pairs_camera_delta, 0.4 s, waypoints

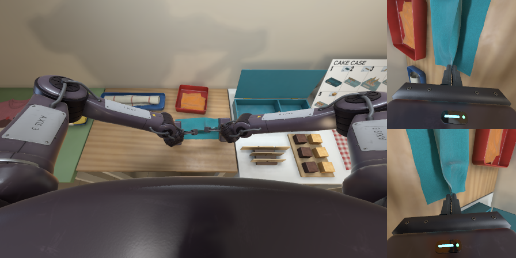R 145 -8 811, -2 -11 99, -3 -99 -11, 2. L -83 8 804, -2 -11 99, 3 99 11, 2. Base. Head 0 62. Camera 755, 0 -47 -88

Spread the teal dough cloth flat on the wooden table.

R: position x=+1 y=+24 z=+6 rotation rx=+2.0 ry=+0.0 rz=+0.0 grip=-2 | L: position x=+1 y=+25 z=+4 rotation rx=+2.0 ry=+0.0 rz=+0.0 grip=-2 | base forward=+0 left=+1 turn_left=+0.0 | head pan=+0.0 tilt=-0.1
